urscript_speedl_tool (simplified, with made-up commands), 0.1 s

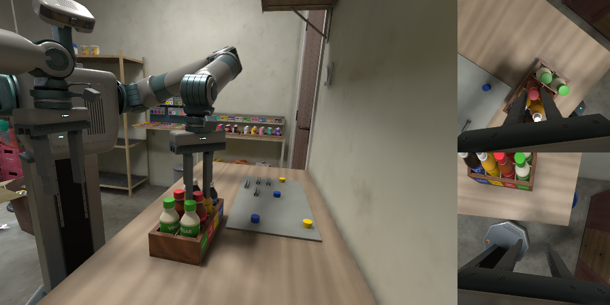R -360 201 471, 0 100 0, -22 0 -98, 60. L -69 245 531, 0 100 0, -84 0 -53, 36. Base. Camera 1180, 1 24 97, 100 -4 0

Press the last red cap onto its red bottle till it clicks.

right: speedl(in_tool([0.000, 0.000, 0.000, 0.00, 0.00, 0.00]), a=5)
right: rq_move(136)
left: speedl(in_tool([-0.001, 0.000, -0.049, 0.00, 0.00, 0.00]), a=5)
left: rq_move(183)
set_base([0.000, 0.000, 0.00])
